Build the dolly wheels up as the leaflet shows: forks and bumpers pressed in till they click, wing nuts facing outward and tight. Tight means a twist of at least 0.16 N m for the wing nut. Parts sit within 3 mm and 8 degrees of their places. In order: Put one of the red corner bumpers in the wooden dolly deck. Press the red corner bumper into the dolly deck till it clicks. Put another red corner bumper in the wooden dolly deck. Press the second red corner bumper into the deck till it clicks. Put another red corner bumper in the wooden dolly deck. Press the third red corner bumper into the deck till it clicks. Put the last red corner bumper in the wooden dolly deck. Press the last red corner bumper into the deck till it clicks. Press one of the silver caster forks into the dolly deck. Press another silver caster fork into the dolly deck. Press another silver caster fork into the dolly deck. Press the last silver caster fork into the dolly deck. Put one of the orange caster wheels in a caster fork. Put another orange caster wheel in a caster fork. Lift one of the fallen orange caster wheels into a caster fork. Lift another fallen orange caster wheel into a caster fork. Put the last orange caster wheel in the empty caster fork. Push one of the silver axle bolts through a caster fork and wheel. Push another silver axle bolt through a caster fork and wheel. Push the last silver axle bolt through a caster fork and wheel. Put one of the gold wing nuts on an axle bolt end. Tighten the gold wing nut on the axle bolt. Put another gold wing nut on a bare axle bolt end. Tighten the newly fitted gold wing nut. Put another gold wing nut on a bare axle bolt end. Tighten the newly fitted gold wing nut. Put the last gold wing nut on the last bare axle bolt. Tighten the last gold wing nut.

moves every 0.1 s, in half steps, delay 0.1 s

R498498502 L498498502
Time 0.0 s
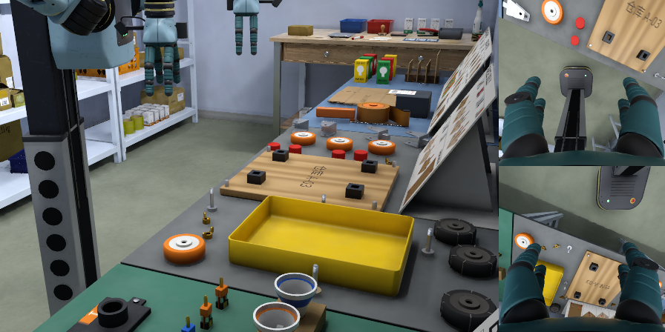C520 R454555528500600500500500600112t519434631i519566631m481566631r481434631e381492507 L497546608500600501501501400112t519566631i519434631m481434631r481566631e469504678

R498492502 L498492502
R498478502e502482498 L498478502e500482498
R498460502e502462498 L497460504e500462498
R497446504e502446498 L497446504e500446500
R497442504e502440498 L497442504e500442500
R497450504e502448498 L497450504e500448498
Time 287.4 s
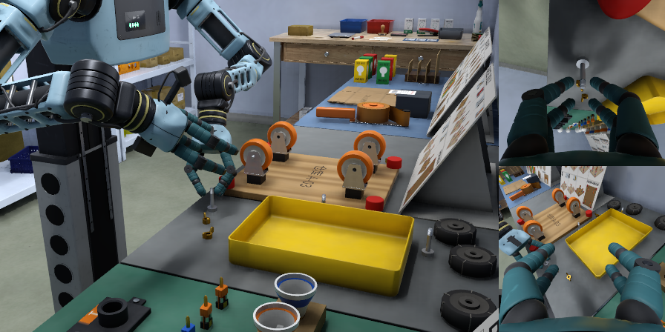C520 R483568461568553550550516415074t519454631i519545631m481545631r481455631e377552465 L478607510497587451600500495022t519519631i519481631m481481631r481518631e498557611

hold
Lt500495500i500505500m500505500r500494500
hold
Lt500495500i500505500m500505500
Lt500495500i500505500m500505500r500494500
Lt500495500i500505500m500505500r500494500
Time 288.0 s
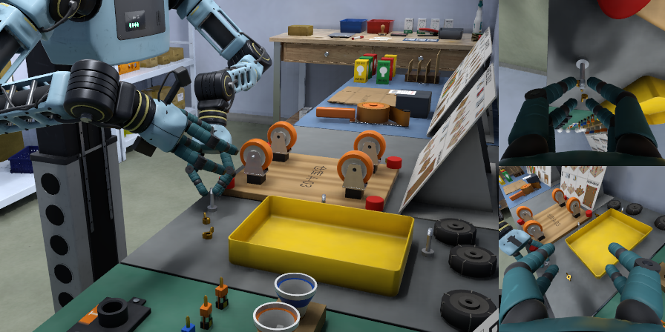C520 R483568461568553550550516415074t519454631i519545631m481545631r481455631e377552465 L478607510498587451600500495013t519514631i519485631m481486631r481513631e498557611

Lt500495500i500505500m500505500r500494500
Lt500495500i500505500m500505500r500494500
Lt500499500i500501500m500505500r500495500
Lm500505500
Lt500497498i500505498m500503498r500497498
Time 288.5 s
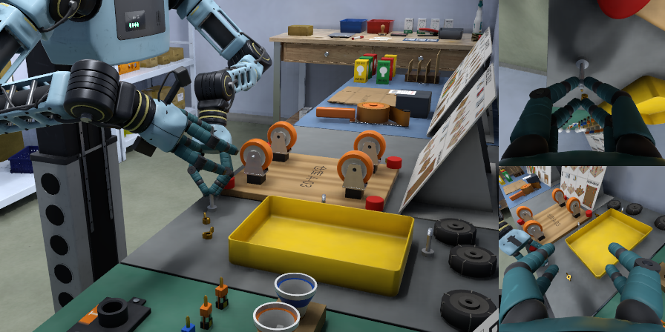C520 R483568461568553550550516415074t519454631i519545631m481545631r481455631e377552465 L478607510498587451600500495005t519510632i519489632m481492632r481506632e498557611

Lt500493497i500510496m500507496r500492496
Lt500492497i500512495m500509495r500490494
L498496502
L498490502
L498476502r500491496
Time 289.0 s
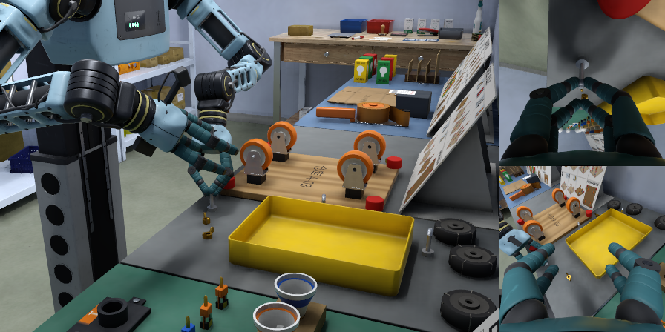C520 R483568461568553550550516415074t519454631i519545631m481545631r481455631e377552465 L478607510498587451600500495003t519509631i519490631m481493630r481505630e498557611

L500462502
L499460504
L499470504
hold
hold
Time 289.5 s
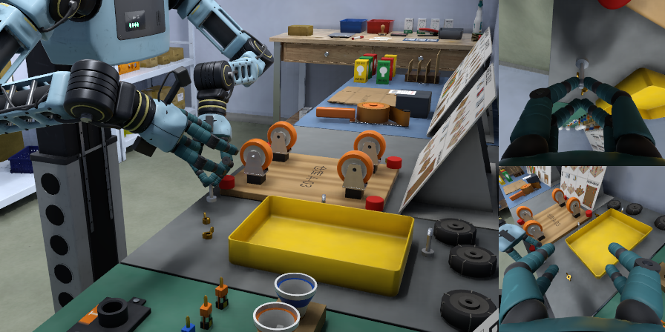C520 R483568461568553550550516415074t519454631i519545631m481545631r481455631e377552465 L478601510498587451600500495003t519509631i519490631m481493630r481505631e500556611

hold
hold
R508500540494494501500t500507500i500494500m500494500r500506500 L515476494496482514500
R518500569489488504500t500513500i500488500m500488500r500512500 L533454485494464529500
R518500571489488504500i500488500m500488500r500512500 L554428476491442545500
R511498548t500512500i500488500m500488500r500512500 L567412474489430557500
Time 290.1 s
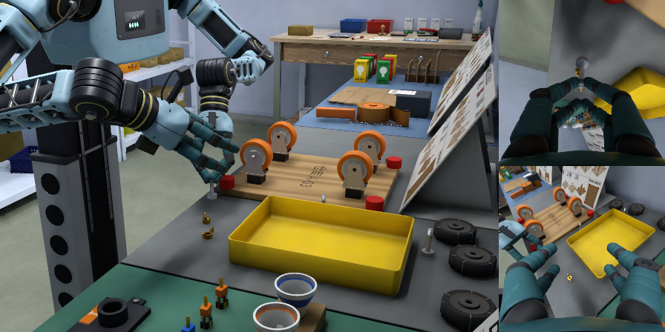C520 R484569466566555551553514416060t519463631i519539631m481539631r481461631e377551464 L481597509496586449600508505003t519509631i519490631m481493630r481505631e500556611

Rt500504499i500494499m500494499r500506499 L579406488490422565500
R502498516498498500500t500515497i500478495m500478495r500522495 L586410507492420570500e495508521
R512500556491490503500t500504500i500494499m500494499r500506499 L591426540493420572500
R528502607483482506500t500515497i500478494m500478494r500522494 L589444568495422574500
R540502650476474509500t500495502i500507502m500507502r500493502 L587464594497424574500
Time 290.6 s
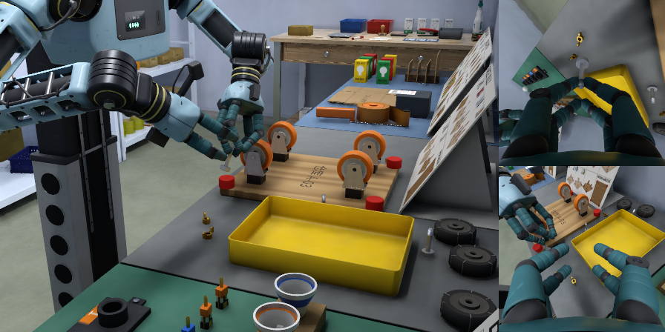C520 R486569472564557551555512418028t519477629i519521629m481521629r481479629e378551463 L494581507488580441576545546003t519509631i519490631m481493630r481505631e500556614

R545502669474470508500 L581478607499426577500
R545502675474468508500m500512503r500488503e616512467 L576490615500426579500
R543502674476466509500e640538495 L567496619502428581500
R543502674476464509500e660554522 L562502623504430581500
R544500677476464509500e675556547 L556502628506434584500
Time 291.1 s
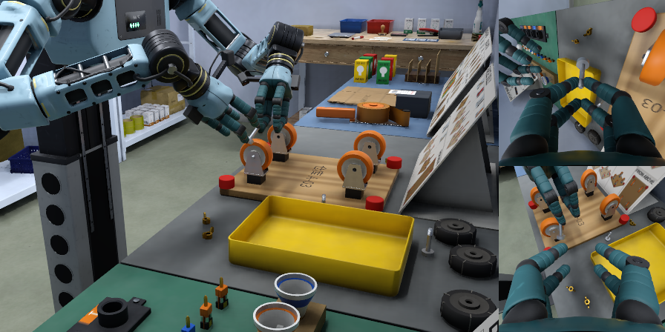C520 R494570502550569552569504428039t519472631i519527631m481527631r481473631e394551456 L510576526481571432514570570003t519509631i519490631m481493630r481505631e495559632

R546500679476464509500 L547506630507436586500
R546500679478462509500 L539506633509438586500
R546500679478462509500 L522508635509440588500
R543500674480462509500 L508510635511442589500
R534500651485468508500 L492512634513444591500
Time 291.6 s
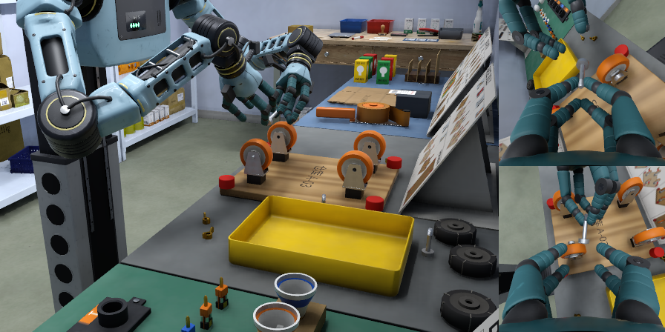C520 R503572535532579551585500447040t519472631i519528631m481528631r481472631e428560468 L519577551474561425446555564003t519508631i519490631m481493630r481505631e487557651

R525500617489474506500 L482514631515448589500
R513500573493484503500 L477512610514458579500
R507498535 L477510584511468562500
L484506550508482540500
hold
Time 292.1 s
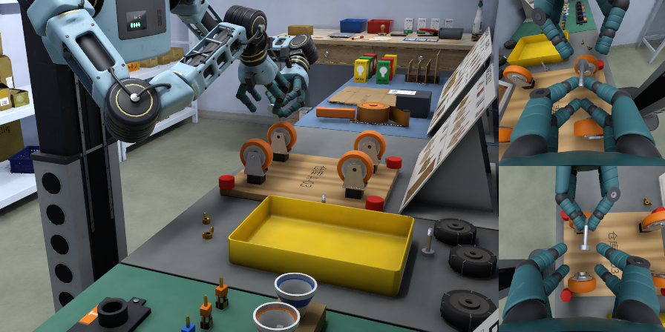C520 R508572557520585549592500461040t519472631i519528631m481528631r481472631e447558482 L517579575468551420409506540003t519509631i519490631m481493630r481505631e475549668

Lt500495498i500510496m500507497r500493497
Lt500497499i500507497m500504498r500496498
hold
L496498499500500500500
Lm500504499
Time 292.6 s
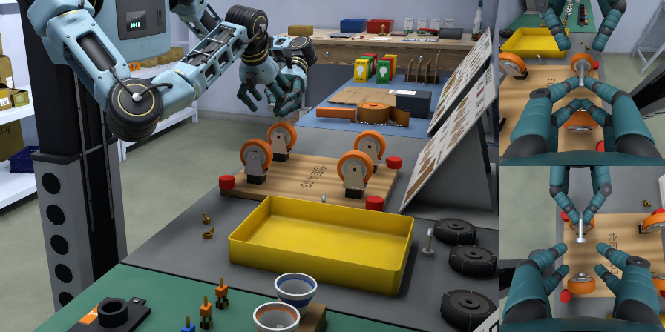C520 R509572557520585549592500461040t519472631i519528631m481528631r481472631e447558483 L517579577467550420408500538003t519509631i519490631m481493630r481505631e475548669

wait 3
L496500499
R496500497 L494500497
R495500495
hold
L496498497
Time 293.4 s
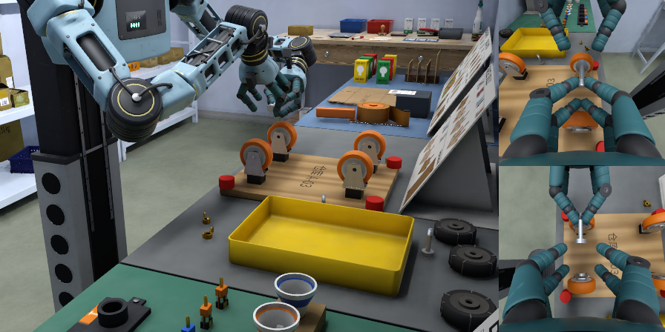C520 R508572557521585549592500461040t519472631i519528631m481528631r481472631e447558482 L516579577467550420408500538003t519509631i519490631m481492631r481505631e475548669

hold
hold
R500518510513500496500t500505500i500495500m500495500r500505500
R503538519524498489500
R505548523530500486500t500505500
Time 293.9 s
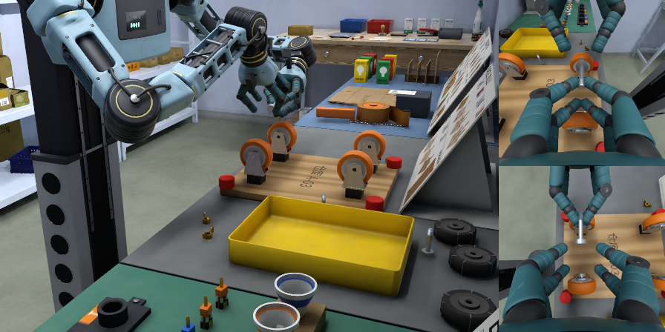C520 R508573558521583551592500461036t519474631i519526631m481526631r481474631e446559482 L516579577467550420408500538003t519509631i519490631m481492631r481505631e475548669

R503544519526500488500t500505500i500495500m500496500r500504500
R500528510520500491500t500505500i500495500m500496500r500504500
Rt500506500m500496500r500504500
Rt500506500i500495500m500496500r500504500
R498502500t500506500i500495500m500496500r500504500
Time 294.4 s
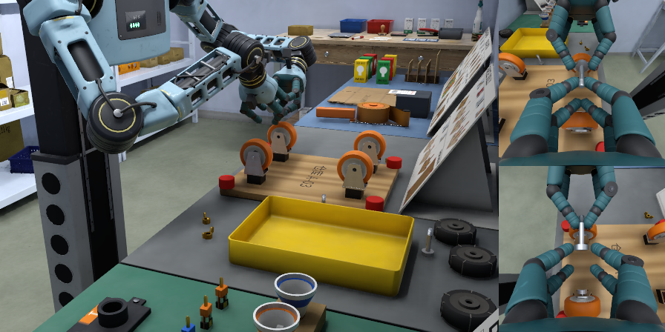C520 R509580561526573563592500462022t519482631i519520631m481520631r481480631e438564482 L516579577467550420408500538003t519509631i519490631m481492631r481505631e475548669

Rt500506500m500496500r500504500
Rt500500499i500501500m500496500r500504500
Rm500496500r500504500
R498498500t500499499i500500499m500496500r500504500
Rm500496500r500504500
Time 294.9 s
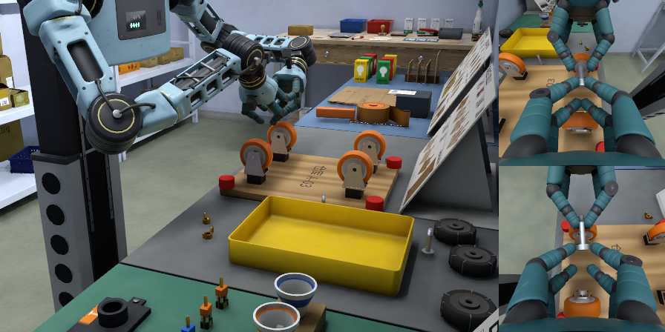C520 R510580561526573563592500462020t518484631i519520631m481515631r481485631e438564482 L516579577467550420408500538003t519509631i519490631m481492631r481505631e475548669

Rt500503499i500495498m500498499r500502499
Rt500506498i500490497m500494497r500506497
Rt500507498i500489497m500493497r500507497
hold
hold
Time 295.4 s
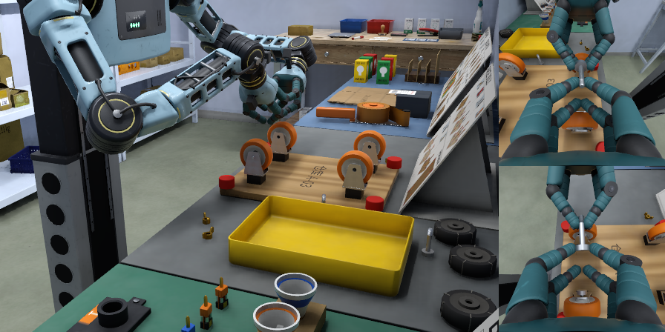C520 R510580561526573563592500462017t518485631i519518631m481508628r481492628e438564482 L516579577467550420408500538003t519509631i519490631m481492631r481505631e475548669

Lt500498499i500503499m500502499r500498499
Lt500501500i500499500m500499500r500499500
Lt500502500i500498500m500498500r500502500
Lt500504500i500496500m500496500r500504500
Lt500510500i500490500m500490500r500513500
Lt500521500i500479500m500478500r500524500
Lt500530500i500469500m500468500r500534500
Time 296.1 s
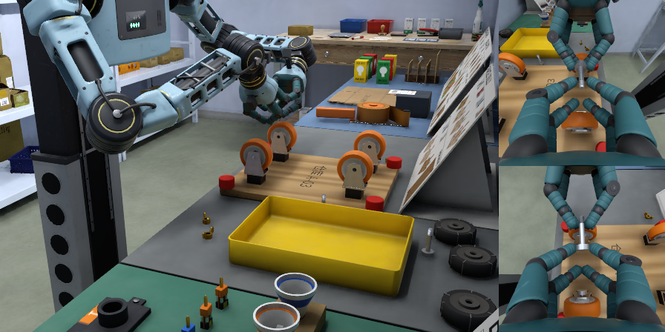C520 R510580561526573563592500462016t518485631i519518631m481507628r481493628e438564482 L516579577467550420408500538016t519516631i519484631m481486631r481512631e475548669

Lt500531500i500468500m500466500r500535500
Lt500522499i500477499
hold
hold
Lt500501500
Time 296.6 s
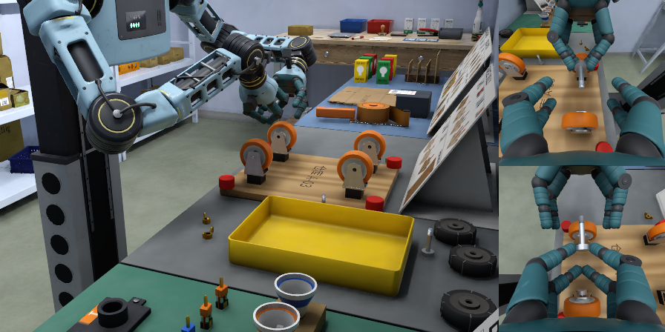C520 R510580561526573563592500462016t518485631i519518631m481507628r481493628e438564482 L516579577467550420408500538085t519551631i519450631m481450631r481550631e475548669

L499506504498500502500
L504518515491500503500
R496508497496500501500 L508530526487500504500
R496526497489500504500 L511538532485500506500
R496544497483500508500 L512540530483500508500
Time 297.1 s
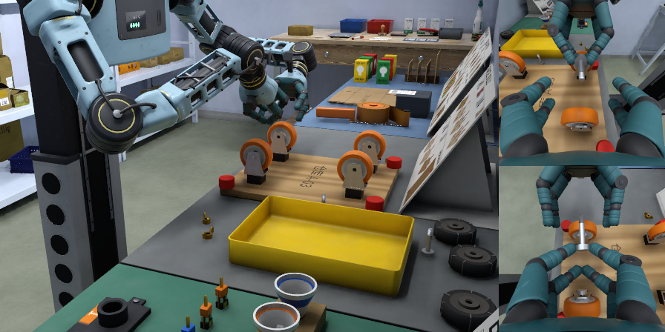C520 R510581561526574562592500462016t518485631i519518631m481507628r481493628e438564482 L517582579466546418408500538086t519551631i519449631m481450631r481550631e474550668

R499554496478500509500 L510542526483500508500
R499558496478500509500 L507542519483500508500
R499554496481500507500 L504544513483500508500
R496552497485500506500 L501542504483500508500
R496548497489500504500 L500544498483500506500
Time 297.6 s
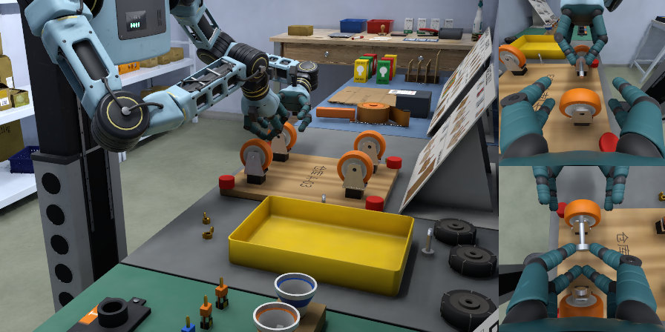C520 R510591561521583552593500462016t518485631i519518631m481507628r481493628e440564484 L520590584464534413408500539086t519551631i519449631m481450631r481550631e472555665

R496544497 L499544494483500506500
R496540497496500501500 L495544491483500508500
R496532497 L495536493485500506500
hold
L496510497
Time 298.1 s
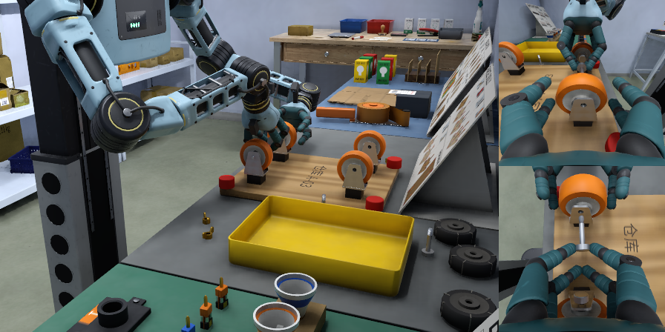C520 R509600560520585549593500462016t518485631i519518631m481507628r481493628e440565486 L520599583462521410408500539086t519551631i519449631m481449631r481550631e472561657

hold
hold
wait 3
R497500504504502499500 Lt500488500i500512500m500511500r500489500
R497504508507504497500
R496504512509506495500 Lt500489500i500512500m500511500r500489500
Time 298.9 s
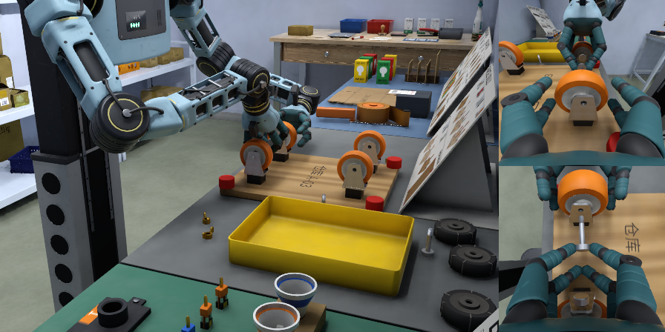C520 R509600560520585549592500462016t518485631i519518631m481507628r481493628e439565486 L520599583462520410408500539077t519546631i519453631m481453632r481547631e472561656

R498504514509506495500 Lt500500499i500501500m500500499r500499500
R498502512 Lt500497500i500505500m500505500r500495500
R500502510 Lt500494499i500510499m500510499r500491499
R499500508
R501500506 Lt500493499i500511499m500511499r500489499
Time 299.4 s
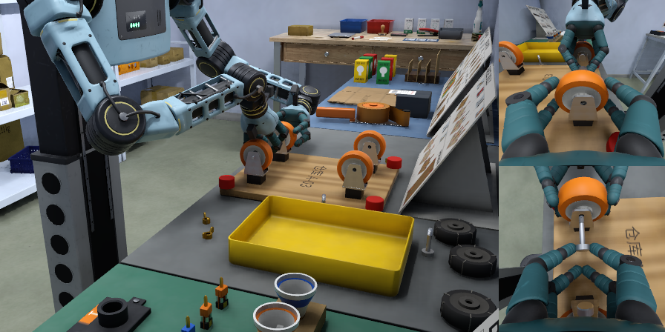C520 R510601563523582552591500459016t518485631i519518631m481507628r481493628e437566487 L520599583462520410408500539061t519539631i519461631m481460631r481540631e472561656

R499498504
hold
Lt500494500
hold
L496496499
L494494501
hold
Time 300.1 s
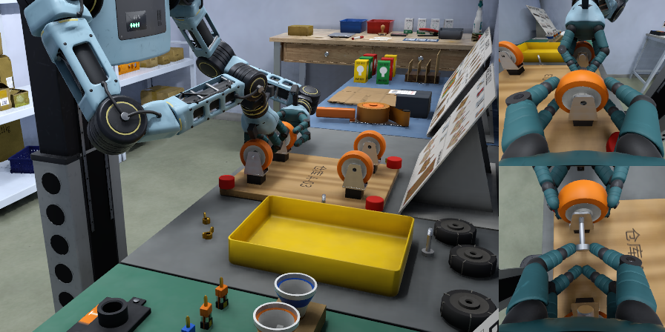C520 R510601564523582552591500459016t518485631i519518631m481507628r481493628e438566488 L520599583462520410408500539061t519538631i519461631m481460631r481539631e472561656

hold
hold
hold
R499500504
R502500512
R505498521
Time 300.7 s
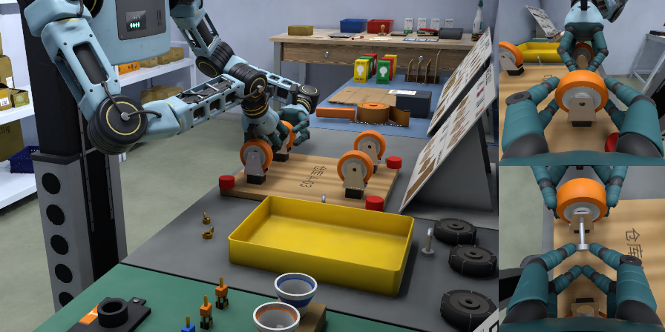C520 R510601564523582552591500459016t518485631i519518631m481507628r481493628e438566488 L519599583462520410408500539061t519538631i519461631m481460631r481539631e472561657

R508498527
R510498530
R511498532
R510498530
R508498526
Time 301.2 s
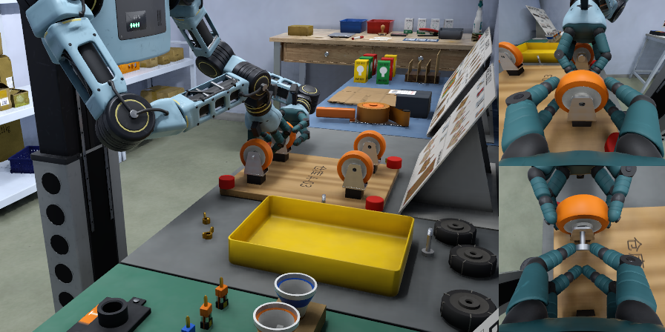C520 R512601569523582552591500459016t519485631i519518631m481507628r481493628e441566492 L519599583462520410408500539061t519538631i519462631m481460631r481539631e472561657

R506498517
hold
hold
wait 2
Rt500503499i500495498m500499499r500501499 Lt500497500i500505500m500505500r500495500
Rt500501500i500499500m500501500r500501500 Lt500501500i500499500m500500501r500499500
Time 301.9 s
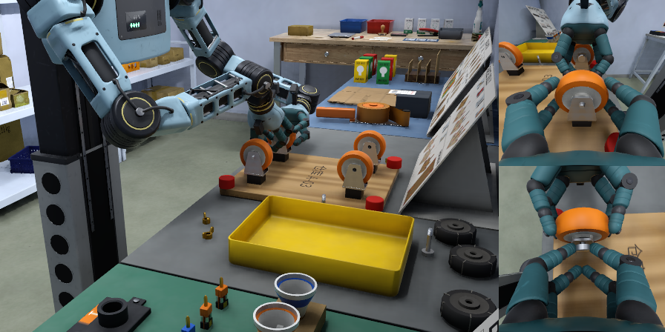C520 R514601572523582552591500459017t519485631i519518631m481507628r481493628e442566495 L519599583462520410408500539061t519539631i519461631m481460631r481540631e472561657

Rt500498500i500502500m500502500r500498500 Lt500502500i500498500m500498500r500502500
Rt500495500i500504500m500504500r500495500 Lt500504500i500496500m500496500r500504500
Rt500492500i500507500m500511501r500489501 Lt500506500i500494500m500495500r500506500
Ri500507500m500512502r500488502 Li500495500m500495500r500506500
Rt500496500i500502500m500511502r500489502 Li500497500m500498500r500503500
Ri500499500 Lt500501500
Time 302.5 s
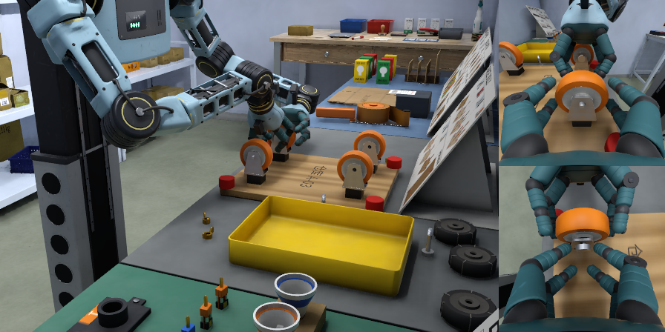C520 R513601572523582552591500459032t519477631i519525631m481519630r481482630e442566495 L519599583462520410408500539074t519545631i519455631m481454631r481546631e472561657

R495496495m500504501r500495501 L500496510r500499500
R492494487 L508494527
R489484478 L516490545500498500500
R486472474 L520490556
R486458470 L519490549
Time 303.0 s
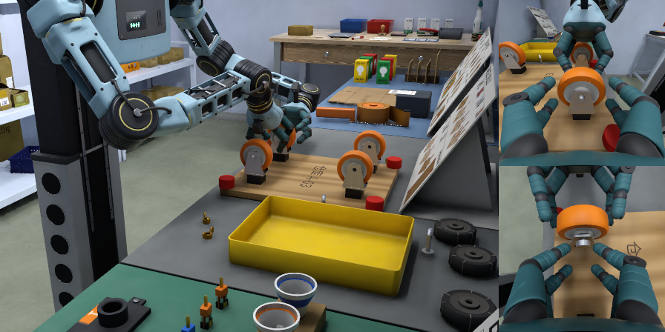C520 R513600570523582552591500459030t519477631i519523631m481522631r481477631e442566493 L521598587463520410408500538074t519545631i519455631m481454631r481545631e472560658

R484446469m500501500 L511494532
R488448474
R491464482 L499496504
hold
hold
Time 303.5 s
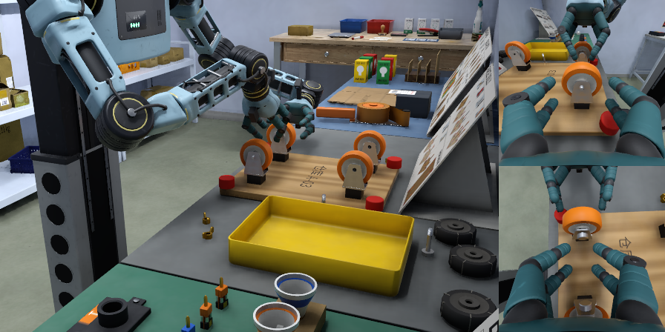C520 R511592566523582552591500459030t519477631i519523631m481523631r481477631e441565489 L523597593463520409407500538074t519545631i519455631m481454631r481545631e473559659

hold
hold
R492468474 L498474500t500493500i500506500m500505500r500494500
R484436447e498484457 L498446498t500487500i500512500m500511500r500488500
R474404415e493474436 L498416498i500512500m500511500
R468388392 L497398491t500488500i500512500m500511500r500488500
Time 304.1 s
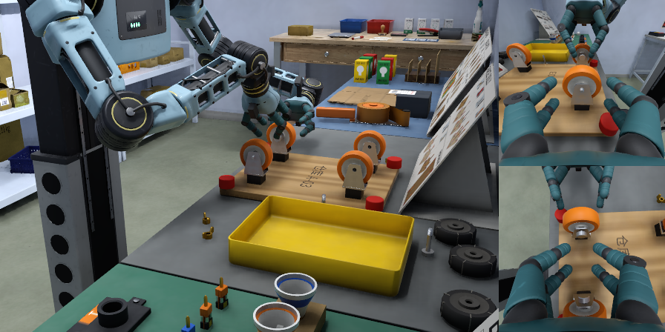C520 R510588563523582552591500459030t519477631i519523631m481523631r481477631e441564486 L523594593463520409407500538064t519540631i519459631m481458631r481541631e473558660

R463394371500504500500 L500396472t500488500i500512500m500512500r500488500
R458408352500508502500 L504406446t500488500i500512500m500512500r500488500
R454434337500518502500 L510424419t500493500i500512500m500512500r500488500
R451454329499528504500 L513444399499500496500t500495500i500505500m500506500r500494500e539508471
R450472325497534504500 L515458389500500476500t500497500i500505500m500506500r500495500e540514464
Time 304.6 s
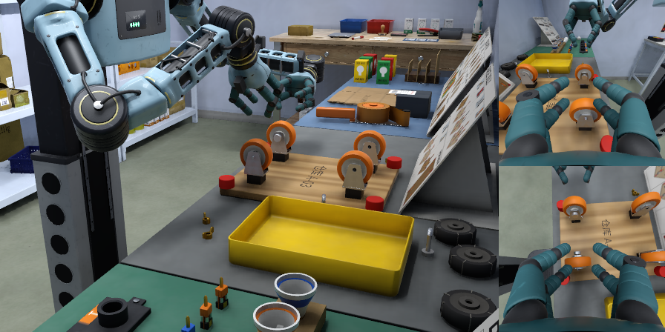C520 R504569538526582552589500455030t519477631i519523631m481523631r481477631e434559470 L524576587463521410408500538030t519522631i519476631m481475632r481524631e474554664

R448484322497538504500 L514470383499502451500t500496499i500505498m500506498r500494498e536514461
R446492322500540502500 L514478383501504425500t500489496i500517494m500517494r500483494
R446498322500542502500 L514482381504508408500t500496499i500506498m500507498r500493498
R446502322502542502500 L514486381507512398500t500502501i500497501m500498501r500503501
R448506320500542500500e364440474 L516488379510516394500i500492503
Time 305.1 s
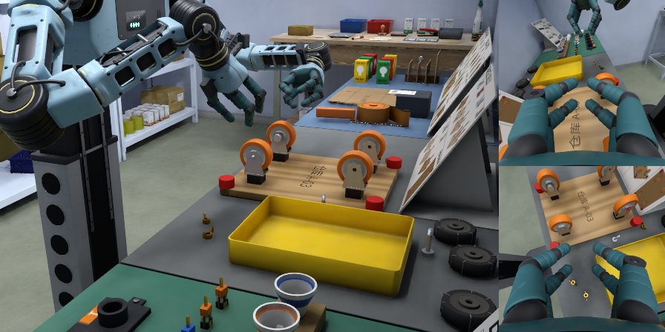C520 R495565504537582544575502434030t519477631i519523631m481523631r481477631e409551455 L527571564469532411413528541008t519513629i519489628m481488628r481511628e481557657

R448510320502542500500e379456496 L516492379512522393500
R451514327502540498500e399480515 L516494379516526393500
R456514352502534500500e426496523 L516496379520532396500
R465514383500528500500 L516498379523534398500
R477510426 L516502379529540401500
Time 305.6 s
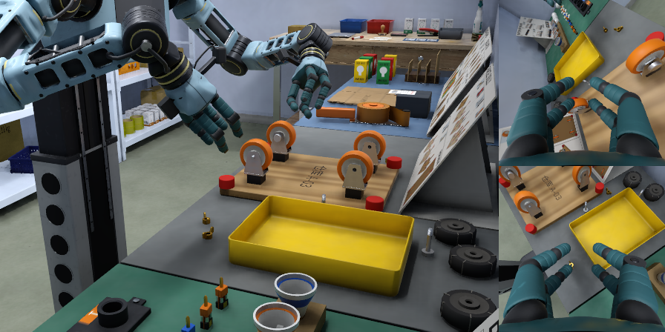C520 R486567471548580535555503417030t519477631i519523631m481523631r481477631e386544454 L531570541486556418457571555021t519519631i519482631m481481631r481519631e491557644

L516506381533542404500
L516512381536546408500
L516518383540550411500
R496498501500502500500 L513532389545552414500
L511548401549556416500
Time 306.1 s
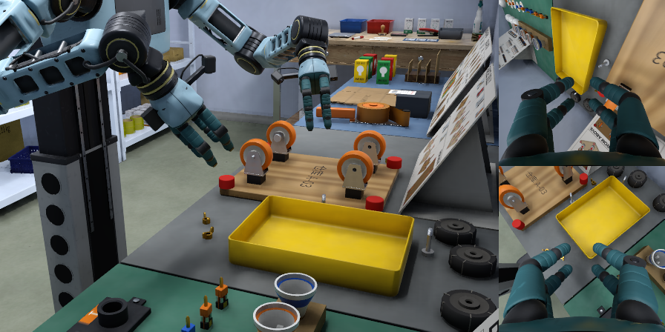C520 R483569461550581531549503413030t519477631i519523631m481523631r481477631e383545456 L534573518506574433521565573021t519519631i519481631m481481631r481519631e503552623

L507572428552558421500
L502588458553558427500
L500588484549552441500
L499572496539540455500
L500546502527526472500
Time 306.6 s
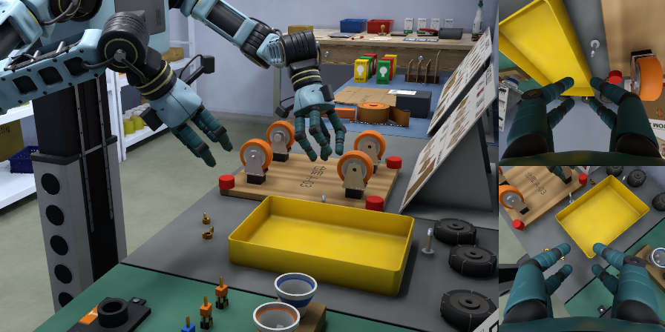C520 R483569461550581531548503413030t519477631i519523631m481523631r481477631e382545456 L536588504526586456573513567021t519519631i519481631m481481631r481519631e507545603

hold
hold
hold
hold
hold
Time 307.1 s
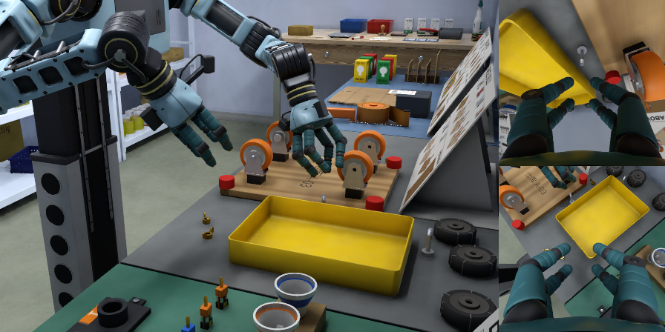C520 R483568461550581531548503413030t519477631i519523631m481523631r481477631e382545456 L537592504531587461579500562021t519519631i519481631m481481631r481519631e506545602

hold
hold
hold
R501498506 L499500504
L499500506
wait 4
L503528494
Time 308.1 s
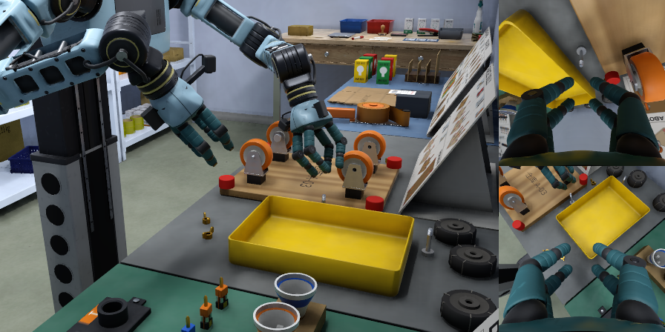C520 R483568461550581531548503413030t519477631i519523631m481523631r481477631e383545456 L537592504531587461579500562021t519519631i519481631m481481631r481519631e506545602

L508558487
L511576483
L510574485
L507556491
R497498504 L503536496
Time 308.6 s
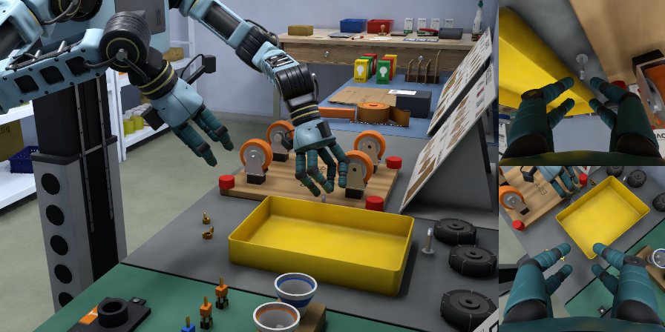C520 R483568461550581531548503413030t519477631i519523631m481523631r481477631e383545456 L539604502530587461579500562021t519519631i519481631m481481631r481519631e503547597

L500518500
hold
hold
hold
hold
Lt500496500i500504500m500505500r500496500
